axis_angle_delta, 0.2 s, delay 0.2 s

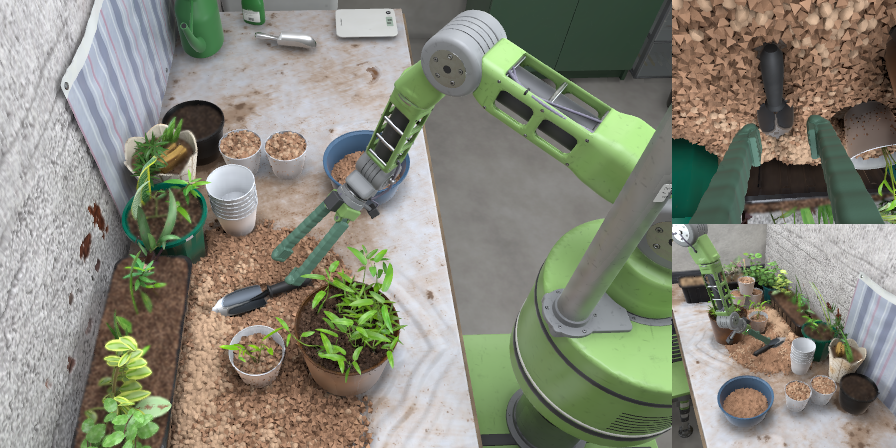R 321 626 105, -33 65 -69, -90 -44 1, 55. Camera -461 540 1263, 62 -2 -79, -3 -100 0

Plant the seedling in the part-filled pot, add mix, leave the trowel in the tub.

position: 0.5 -0.3 -2.4; rotation: -0.09 -0.07 -0.99 5.5
